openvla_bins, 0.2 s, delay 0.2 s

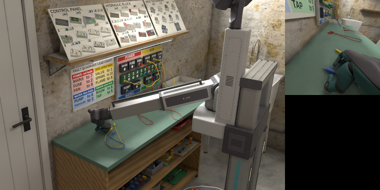R -284 237 2156, -35 66 66, 77 -19 60, 12, tips 17 26 104, 18 69 105, 6 36 86, -8 32 78, -18 32 70. Base. Camera 1027, 2 -93 -37

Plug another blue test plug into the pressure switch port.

128 132 130 128 128 128 11 128 130 128 128 126 128 128 128 128 128 128 128 128 128 128 128 128 128
